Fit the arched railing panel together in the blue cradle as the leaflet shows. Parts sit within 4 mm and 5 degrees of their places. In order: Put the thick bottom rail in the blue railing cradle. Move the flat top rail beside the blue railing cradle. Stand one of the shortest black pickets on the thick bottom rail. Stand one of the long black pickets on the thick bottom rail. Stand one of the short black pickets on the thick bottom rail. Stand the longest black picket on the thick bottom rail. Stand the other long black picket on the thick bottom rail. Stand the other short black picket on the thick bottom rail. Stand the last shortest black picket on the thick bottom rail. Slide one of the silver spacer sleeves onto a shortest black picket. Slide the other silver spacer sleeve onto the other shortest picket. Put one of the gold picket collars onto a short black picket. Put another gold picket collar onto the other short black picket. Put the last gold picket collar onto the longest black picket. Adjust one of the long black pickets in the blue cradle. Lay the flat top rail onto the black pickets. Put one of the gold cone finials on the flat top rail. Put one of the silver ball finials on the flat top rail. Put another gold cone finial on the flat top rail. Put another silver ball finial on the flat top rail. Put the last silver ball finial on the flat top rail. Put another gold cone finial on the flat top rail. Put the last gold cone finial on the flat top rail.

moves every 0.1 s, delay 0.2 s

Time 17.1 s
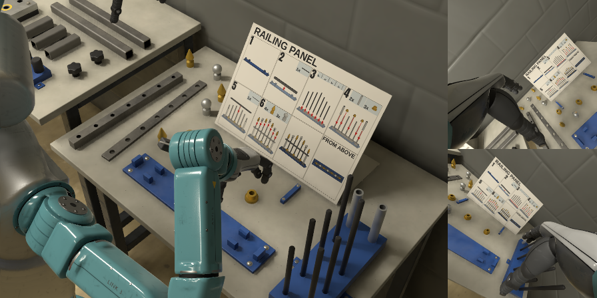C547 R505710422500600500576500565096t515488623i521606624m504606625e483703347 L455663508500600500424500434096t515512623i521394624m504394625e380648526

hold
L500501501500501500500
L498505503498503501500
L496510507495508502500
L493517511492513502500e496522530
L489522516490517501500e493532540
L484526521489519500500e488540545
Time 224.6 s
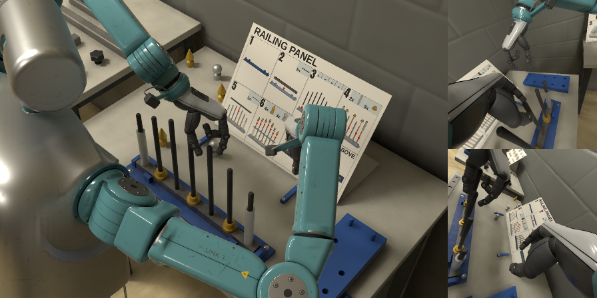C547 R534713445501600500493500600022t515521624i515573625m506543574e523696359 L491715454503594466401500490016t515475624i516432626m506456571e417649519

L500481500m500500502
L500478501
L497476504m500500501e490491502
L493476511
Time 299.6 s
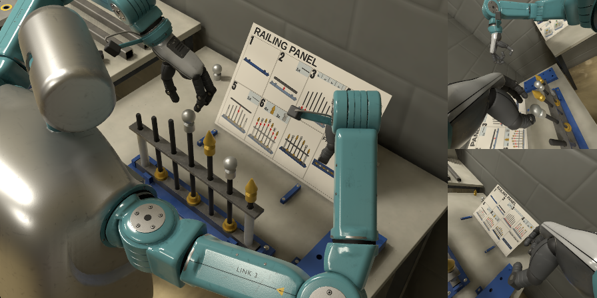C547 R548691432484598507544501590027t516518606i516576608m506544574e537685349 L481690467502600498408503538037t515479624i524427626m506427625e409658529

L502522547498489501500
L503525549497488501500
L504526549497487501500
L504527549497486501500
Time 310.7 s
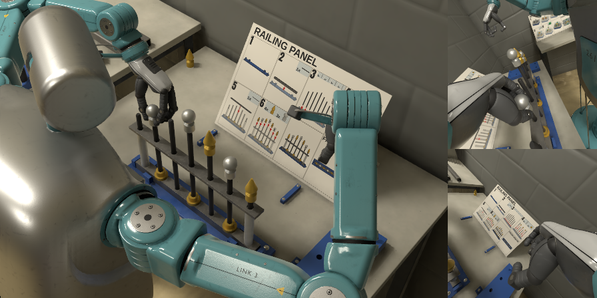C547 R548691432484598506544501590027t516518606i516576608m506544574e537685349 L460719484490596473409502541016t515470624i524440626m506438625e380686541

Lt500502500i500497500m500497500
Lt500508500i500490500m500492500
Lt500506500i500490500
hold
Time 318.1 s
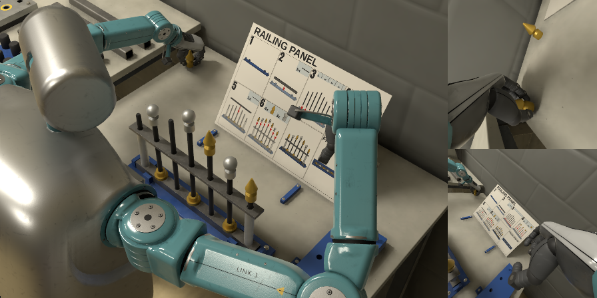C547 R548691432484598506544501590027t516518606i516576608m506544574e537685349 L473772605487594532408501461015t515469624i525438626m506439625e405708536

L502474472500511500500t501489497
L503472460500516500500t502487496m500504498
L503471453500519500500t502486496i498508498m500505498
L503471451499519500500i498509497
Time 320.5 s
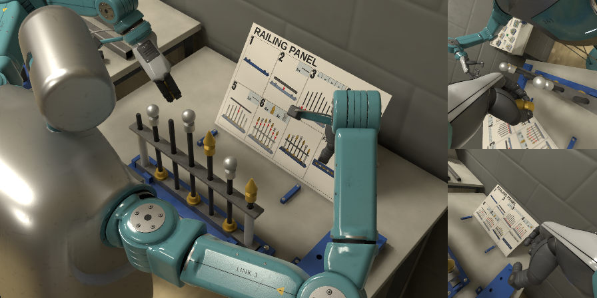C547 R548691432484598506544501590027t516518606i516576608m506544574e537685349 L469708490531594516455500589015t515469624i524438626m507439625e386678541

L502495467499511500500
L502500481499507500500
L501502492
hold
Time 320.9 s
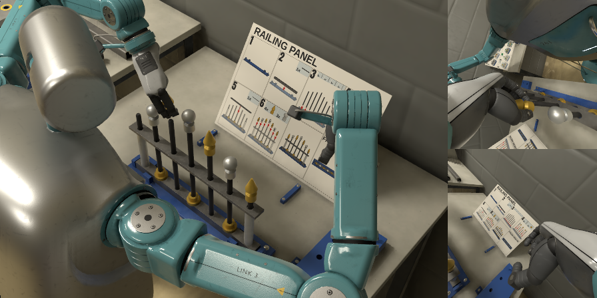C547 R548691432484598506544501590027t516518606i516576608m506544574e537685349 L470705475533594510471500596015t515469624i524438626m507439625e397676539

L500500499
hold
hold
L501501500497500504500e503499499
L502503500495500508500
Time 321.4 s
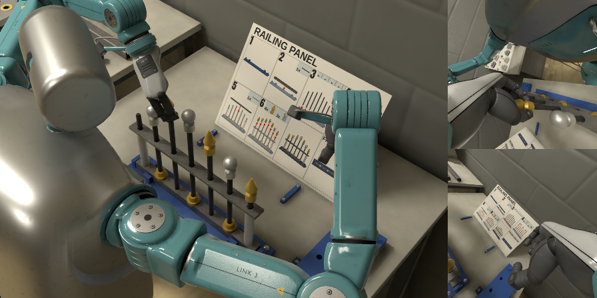C547 R548691432484598506544501590027t516518606i516576608m506544574e537685349 L470705474533594509472500596015t515469624i524438626m507439625e398676539

L502506500496500506500
L500509500
L499507500
hold
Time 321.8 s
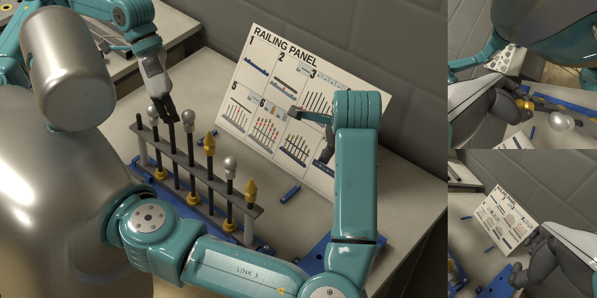C547 R548691432484598506544501590027t516518606i516576608m506544574e537685349 L470708474526596505472503596015t515469624i524438626m507439625e399678539

hold
hold
L500503500
L500507500
L501509499500500501500
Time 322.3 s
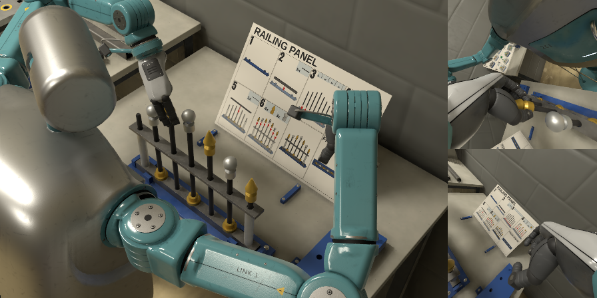C547 R548691432484598506544501590027t516518606i516576608m506544574e537685349 L470709474526596505472503596015t515469624i524438626m507439625e399678539

L501508499
L500505500501500500500
hold
hold
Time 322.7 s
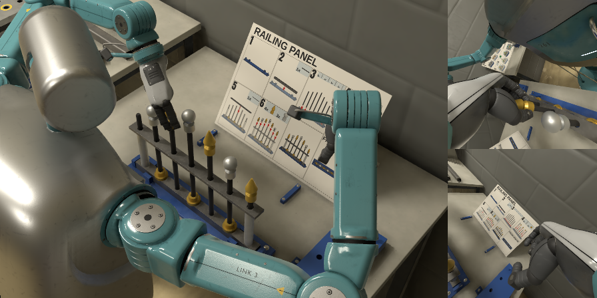C547 R548691432484598506544501590027t516518606i516576608m506544574e537685349 L470712474525597505471503596015t515469624i524438626m507439625e400680539

L500501500
hold
Lt501493498i499505499m500502499
L500501500500498500500t499500500i500501500m500501500
Lt500501500i500499500m500499500
Lt500501500i500498500m500498500
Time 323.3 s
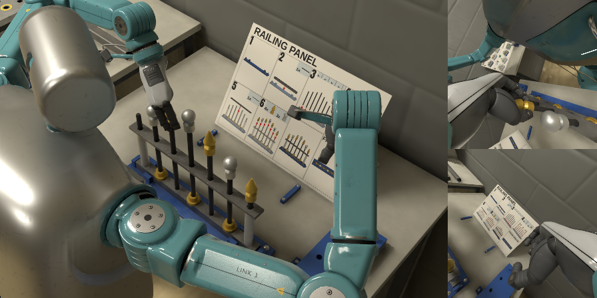C547 R548691432484598506544501590027t516518606i516576608m506544574e537685349 L470712474526596506471502596016t515469624i524438626m507439625e399680539

L500501500500499500500t501501500i500497500m500497500
Lt501502500i500497500m500497500
Lt501508500i500492500m500492500
Lm500492500
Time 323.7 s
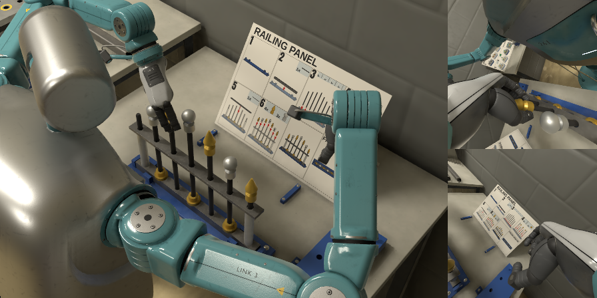C547 R548691432484598506544501590027t516518606i516576608m506544574e537685349 L470712474525596506469502595021t515472625i524435626m507437625e399679539

Li500495499
Lm500497500
hold
hold
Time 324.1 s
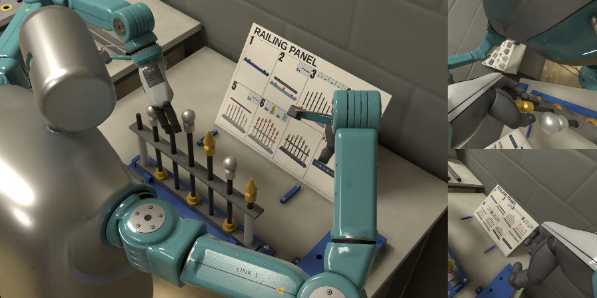C547 R548691432484598506544501590027t516518606i516576608m506544574e537685349 L470712474526596506469502595035t515479625i524428626m507429625e399679539

hold
L500490500
L500480500
L500472500t500499500e502483496
L500469499e501481496
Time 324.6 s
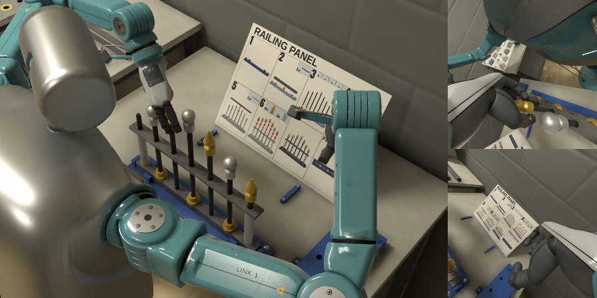C547 R548691432484598506544501590027t516518606i516576608m506544574e537685349 L470710474526596506469502595037t515479625i524428625m507428625e399678539

L500468500
L501470500
L500480503500498501500
L499491507499495502500
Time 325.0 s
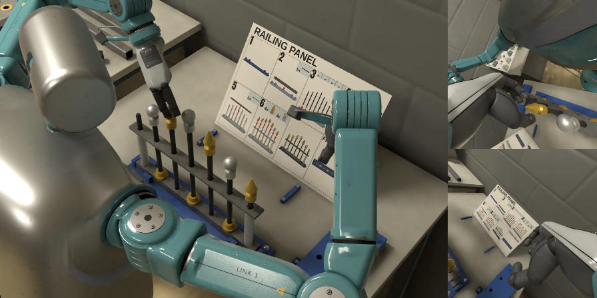C547 R548691432484598506544501590027t516518606i516576608m506544574e537685349 L470697474526596506469502595036t515478625i524428625m507428625e400671537

L497499514499490503500
L496504519498487504500
L496506518498487503500
L498506515499489503500
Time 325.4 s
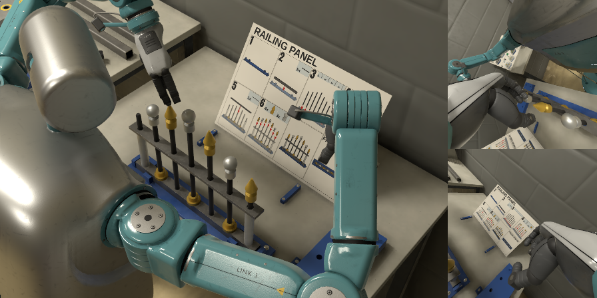C547 R548691432484598506544501590027t516518606i516576608m506544574e537685349 L469693478522597507460502591036t515478625i524428625m507428625e396670537

L498505513499490502500
L498505512499491502500
L498503508
hold
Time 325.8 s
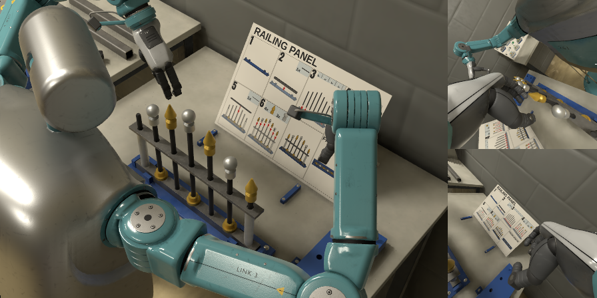C547 R548691432484598506544501590027t516518606i516576608m506544574e537685349 L468696484517598508445502584036t515478625i524428625m507428625e391671538

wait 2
L500500500
Lt500501500i500498501m500501500
Lt499508501i498490502m499508496
Lt499520501i496479501m498522479
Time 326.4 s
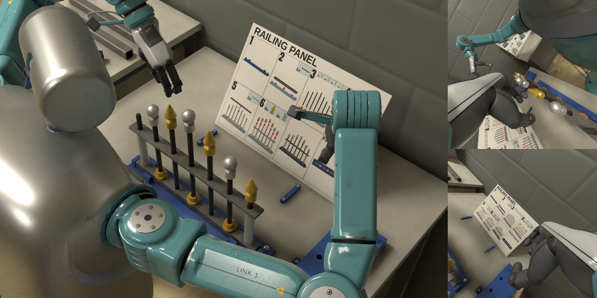C547 R548691432484598506544501590027t516518606i516576608m506544574e537685349 L468696486516598508443502582036t515478625i524428625m507428625e391671539

Lt500526500i495473499m499527459
Lt501523498i495478497m501518460
Lt501515497i495489497m501506477
Lm501500489
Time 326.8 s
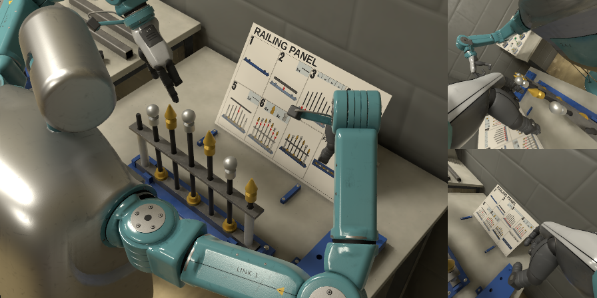C547 R548691432484598506544501590027t516518606i516576608m506544574e537685349 L468696486516598508443502582063t515505625i519398625m506456586e391671539

Lt500504499
hold
L500504503499497501500t500491501i500505501m500500499e496498500
L499510507499494502500t500488501i500511501
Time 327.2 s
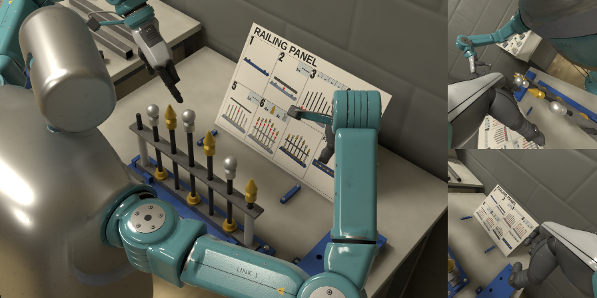C547 R548691432484598506544501590027t516518606i516576608m506544574e537685349 L468696486516598508443502582072t515512623i516395624m506456575e391671539

L498519513498490503500t500488501i500512501
L498527519496486504500t500491500i500513500
L499531523495483505500t500495499i500513500
L500530524495482505500t499496498i499512500
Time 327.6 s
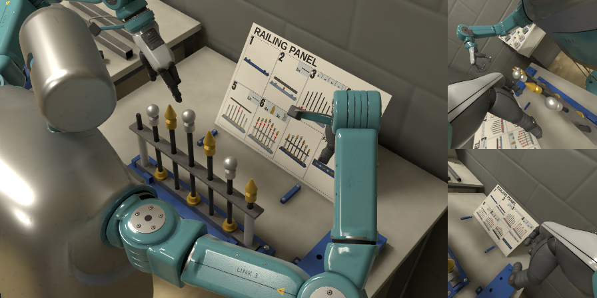C547 R548691432484598506544501590027t516518606i516576608m506544574e537685349 L467704491510599507432502574050t516498626i516409625m506456575e387673540

L501527523494481505500t499491500i499512500
L502523522494481505500t500489500i500511500
L504520521494482504500t500489500i500505500e490506501
L506519520493482503500t500490500i500504500e494505500
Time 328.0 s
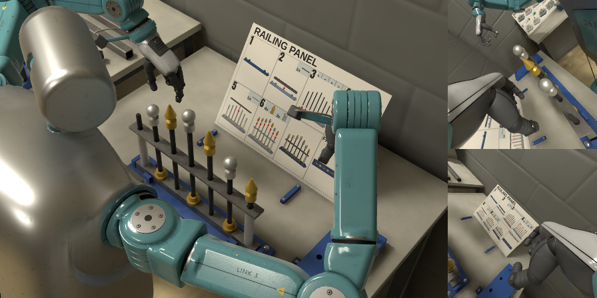C547 R548691432484598506544501590027t516518606i516576608m506544574e537685349 L467715500502600500415502553033t515489625i515425625m506456575e381679541

L506518520493482503500t500501500
L506517520493481503500t501498499i501507499m500500498
L506516520493482502500t500497500i500501500m500500499
L507514520493482501500t500495500i500499500
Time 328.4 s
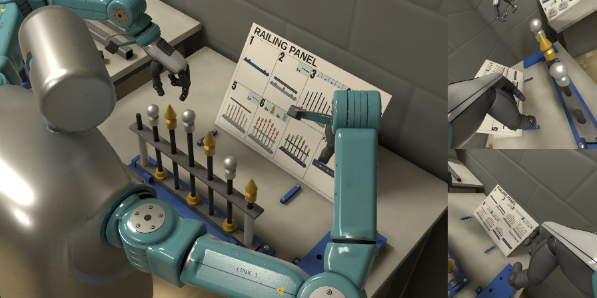C547 R548691432484598506544501590027t516518606i516576608m506544574e537685349 L469723508498599489404501528025t515483624i515430625m506456574e379682541

L507514520492482501500t500499500i500499500m500500501
L507514519492482501500t500495499i500505499m500500499
L507514519492482500500t500498500i500499500m500500501
L507514518492481499500
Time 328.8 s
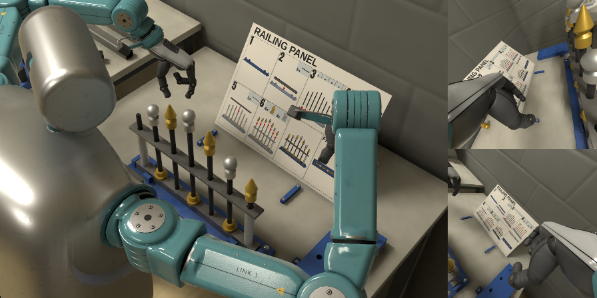C547 R548691432484598506544501590027t516518606i516576608m506544574e537685349 L473729516500597478400501502020t515479624i516431625m506456574e377685541

L507513519492481499500e496504500
L507513519493482498500e497503500
L508512520493482498500
L509513521493482497500
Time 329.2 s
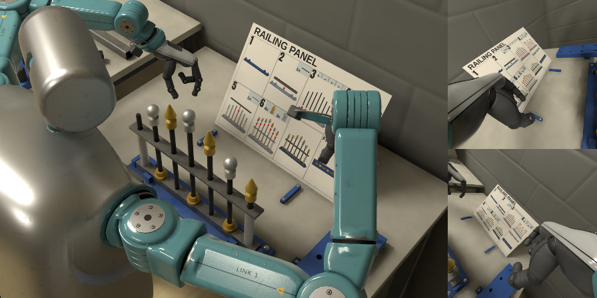C547 R548691432484598506544501590027t516518606i516576608m506544574e537685349 L476734522508595468402501478020t515478624i516429625m506456575e376687541

L510513522493482497500
L510513522493482496500
L511512522494481496500
L512512524494481496500
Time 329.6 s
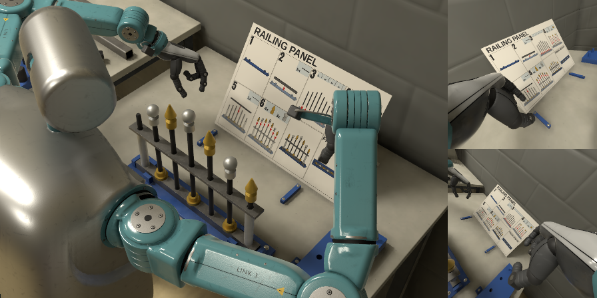C547 R548691432484598506544501590027t516518606i516576608m506544574e537685349 L481740532522590462413501451020t515477624i516429625m506456575e376691541

L514511526494481495500
L516511527495482495500
L517511528496482495500
L519511530496481494500e516510499
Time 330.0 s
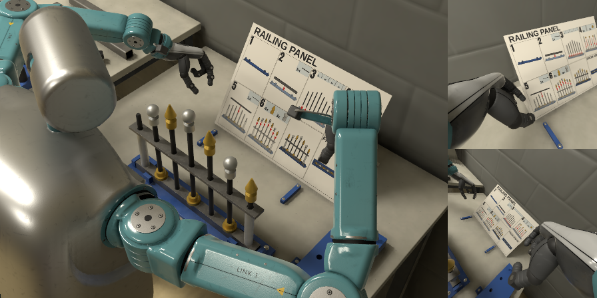C547 R548691432484598506544501590027t516518606i516576608m506544574e537685349 L487744543538584462429500429020t515477624i516429625m506456575e379695541

L523510533496481494500
L526510537497481494500
L529510540497480494500
L531509542498480495500
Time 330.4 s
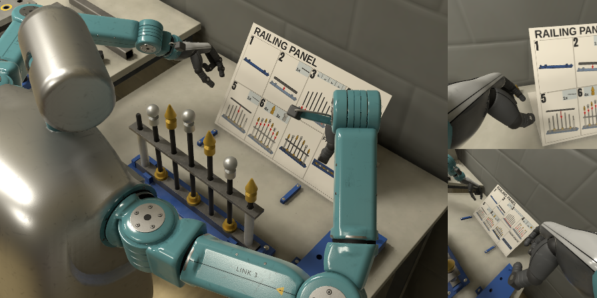C547 R548691432484598506544501590027t516518606i516576608m506544574e537685349 L497748557554579469450500413020t515477624i516429625m506456575e387700541

L532509543499481495500e543513490
L533511542499481494500e548512486
L528512535499484495500
L519512524500488497500
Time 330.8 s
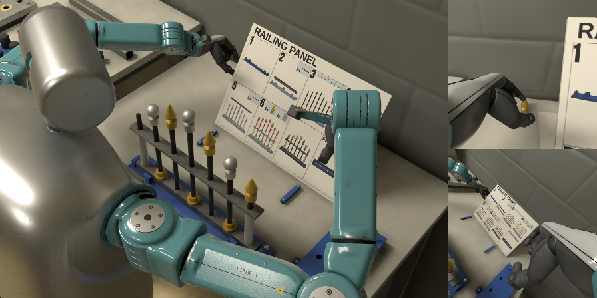C547 R548691432484598506544501590027t516518606i516576608m506544574e537685349 L511752575566573483476500403020t515477624i516429625m506456575e404706536

L510508514501493498500
L504504506
hold
hold
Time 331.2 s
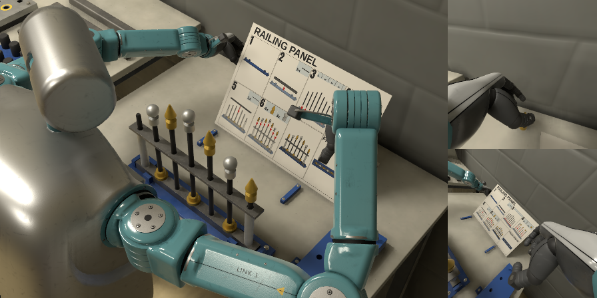C547 R548691432484598506544501590027t516518606i516576608m506544574e537685349 L516756582570571490486500401020t515477624i516429625m506456575e414709532

hold
L501508501
L501517501
L501523501
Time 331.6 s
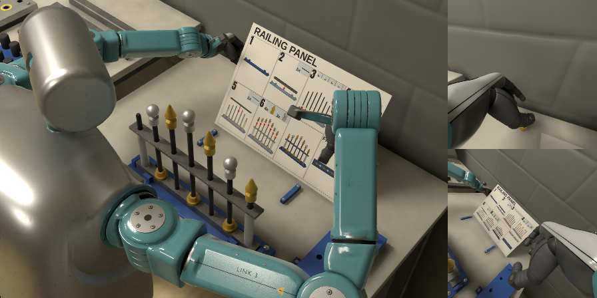C547 R548691432484598506544501590027t516518606i516576608m506544574e537685349 L516757582570571491487500401020t515477624i516429625m506456575e415710531

L500523501
L500524500500499500500
L500524501
L501522500
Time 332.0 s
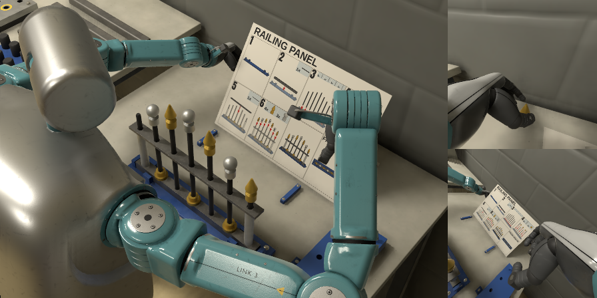C547 R548691432484598506544501590027t516518606i516576608m506544574e537685349 L516767582570571491487500401020t515477624i516429625m506456575e418715528

L500519500
L500511500
L500504501
hold
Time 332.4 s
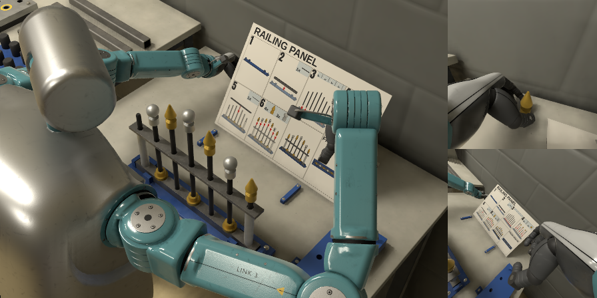C547 R548691432484598506544501590027t516518606i516576608m506544574e537685349 L517774582570571491487500401020t515477624i516429625m506456575e423718523

hold
L499501499t500498500i500502500
Lt500495500i500504500
hold
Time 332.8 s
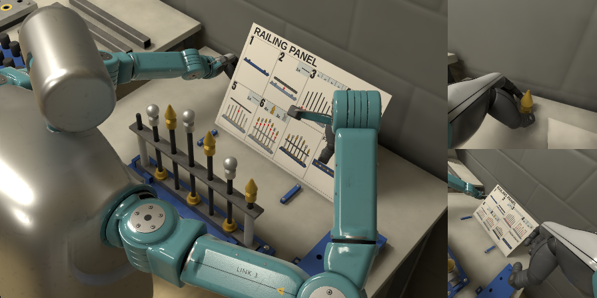C547 R548691432484598506544501590027t516518606i516576608m506544574e537685349 L517774582570571491487500401020t515477624i516429625m506456575e423718523

Lt500496500i500504500
Lt500496500i500504500
Lt500496500i500504500
Lt500501500i500504500
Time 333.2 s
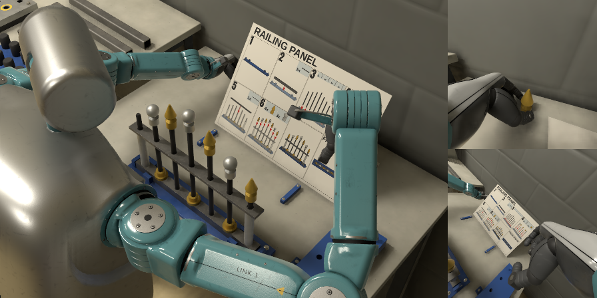C547 R548691432484598506544501590027t516518606i516576608m506544574e537685349 L516775582570571491487500401012t515472624i516434625m506456575e423718523

Lt500499500i500501500
Lt500493498i500506498m500500498
Lt501487497i501510497m500500497
Lt501486496i502511496m500500497
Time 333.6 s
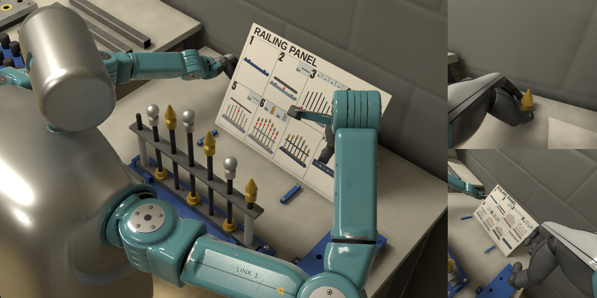C547 R548691432484598506544501590027t516518606i516576608m506544574e537685349 L516775582570571491487500401010t515471624i516436625m506456574e423718523

Li502512496m500500497
Lm500500497
Lm500500497
Lm500500497
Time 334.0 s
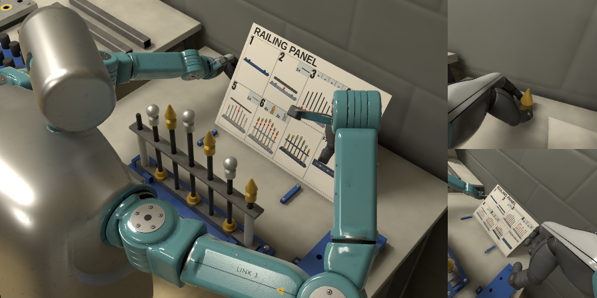C547 R548691432484598506544501590027t516518606i516576608m506544574e537685349 L516775582570571491487500401008t515469624i516437625m507456569e423718523

L500499500
L500492500m500500497
L499484499500501500500
L496478496500503500500m500500497e479487518
L492475490500507500500
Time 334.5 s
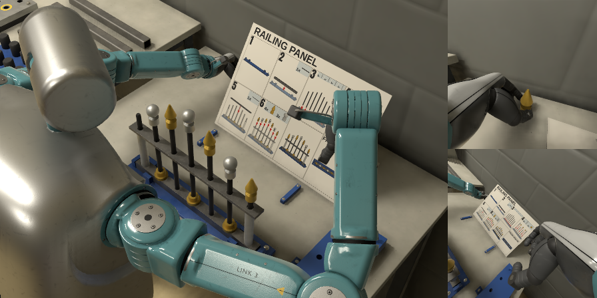C547 R548691432484598506544501590027t516518606i516576608m506544574e537685349 L516772582570571491487500401008t515469624i516437625m507456566e420717525

L485471481500512500500
L479467473500517500500i502512497m500499498
L475467468499519500500
L473469465499520500500e456472517
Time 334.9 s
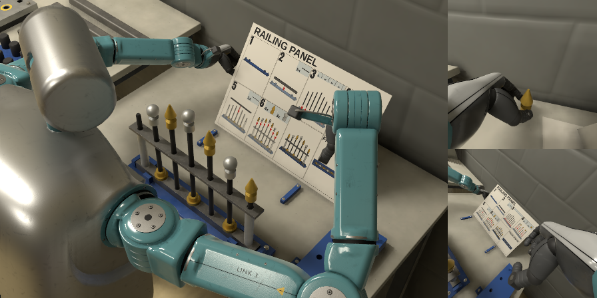C547 R548691432484598506544501590027t516518606i516576608m506544574e537685349 L511760575568571481472501404008t515469624i516437625m507456563e405710535

L472472463500521500500
L470474463500521500500
L469475461499521500500
L469476460499521500500
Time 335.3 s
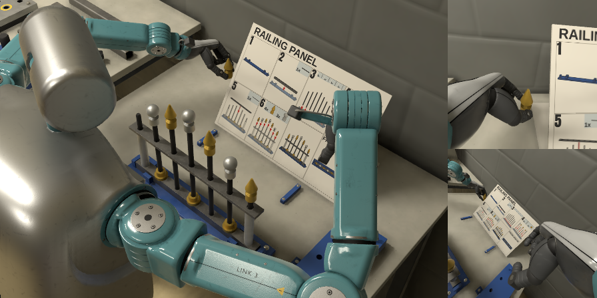C547 R548691432484598507544501590027t516518606i516576608m506544574e537685349 L499748559560571463447501415008t515469624i516436625m507455562e387700541

L469477460499521500500
L468478460499520500500
L468478459499520500500
L468479459500520500500e472497495
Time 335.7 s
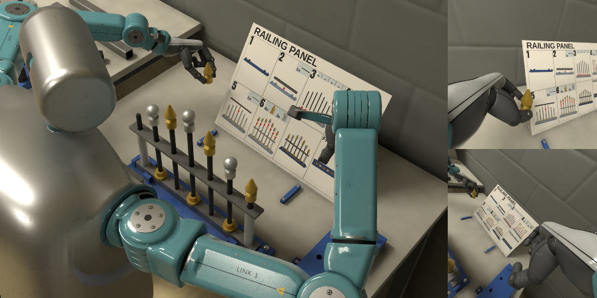C547 R548691432484598507544501590027t516518606i516576608m506544574e537685349 L485739543547571447425500434008t514469624i516436625m507455562e373696541

L469479459500521500500e476496495
L470478459499521500500e479496495
L470478459499520500500t503489497e482496495
L470479458499520500500e483497495
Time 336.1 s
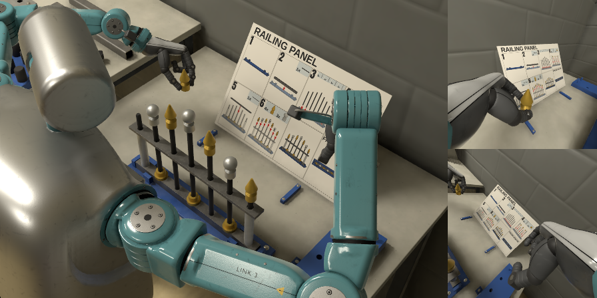C547 R548691432484598506544501590027t516518606i516576608m506544574e537685349 L471731525530571437410500457008t514469624i516436625m507455562e362695539

L471479457499520500500e487496496
L472480457499520500500e490495497
L474482460500519499500
L477486463500517500500
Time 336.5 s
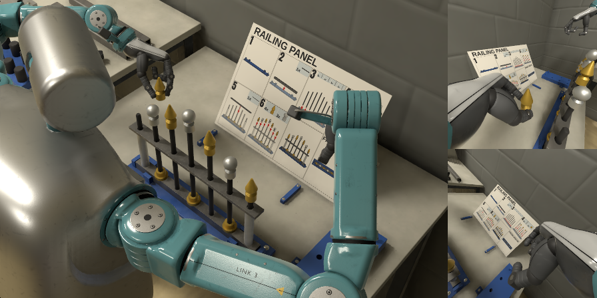C547 R548691432484598506544501590027t516518606i516576608m506544574e537685349 L458722507512571431401500483008t515469624i516436625m507455562e356693537

L483493473499513500500
L490499484499508500500
L496502493
hold
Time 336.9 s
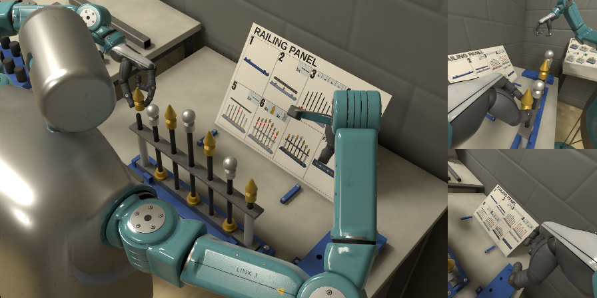C547 R548691432484598506544501590027t516518606i516576608m506544574e537685349 L450719496499571430400500502008t515469624i516436625m507455562e354692536

hold
hold
L500502500500500499500
L500504500501500498500
L500508500
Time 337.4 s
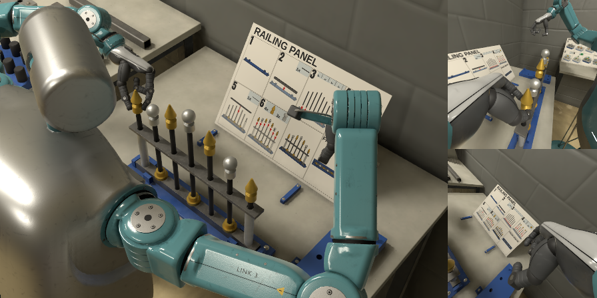C547 R548691432484598506544501590027t516518606i516576608m506544574e537685349 L449720495498571429400500502008t515469624i516436625m507455562e354693536

L499511500
L499508500
hold
hold
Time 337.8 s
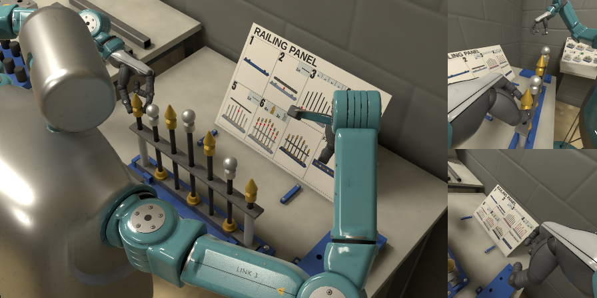C547 R548691432484598506544501590027t516518606i516576608m506544574e537685349 L449723495500571430400502502008t515469624i516436625m507455562e354694536

L501503500
L501507500
L500509500
L500508500
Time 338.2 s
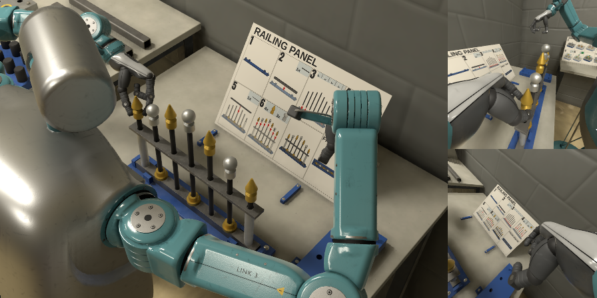C547 R548691432484598506544501590027t516518606i516576608m506544574e537685349 L449724495500571430400502502008t515469624i516436625m507455562e354694536

L500505500501500500500
hold
hold
L499501500500499500500t501491498i501509497
